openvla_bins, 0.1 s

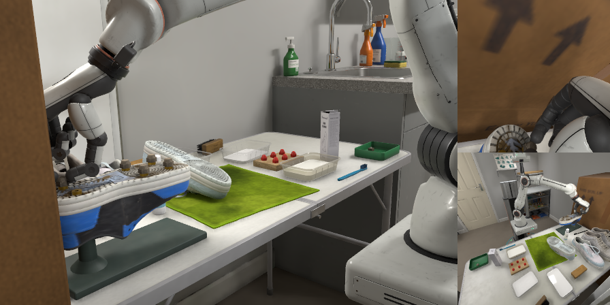R -266 49 716, 0 97 25, -99 3 -12, 1, tips 26 49 155, 26 81 157, 10 62 98, -14 58 87, -30 57 79. Base. Camera 1072, -3 -97 -24

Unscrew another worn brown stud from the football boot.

128 128 128 129 113 123 0 128 129 128 128 127 128 128 128 128 128 128 128 127 128 127 128 128 128
